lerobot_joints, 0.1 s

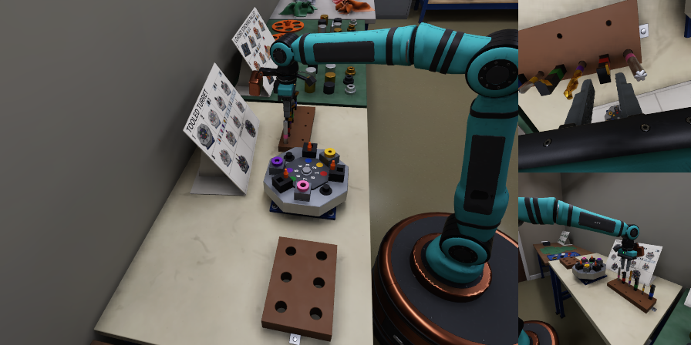R joints 22 8 93 0 79 -20, 686 -258 936, 0 -1 -100, 4 100 -1, 29. Camera 557 710 1573, 19 -70 -69, -98 -19 -7
{"j1.pos": 22.3, "j2.pos": 7.8, "j3.pos": 93.2, "j4.pos": -0.3, "j5.pos": 78.7, "j6.pos": -20.2, "grip.pos": 26}

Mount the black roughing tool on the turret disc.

{"j1.pos": 22.4, "j2.pos": 8.0, "j3.pos": 94.0, "j4.pos": -0.3, "j5.pos": 77.8, "j6.pos": -20.3, "grip.pos": 26}
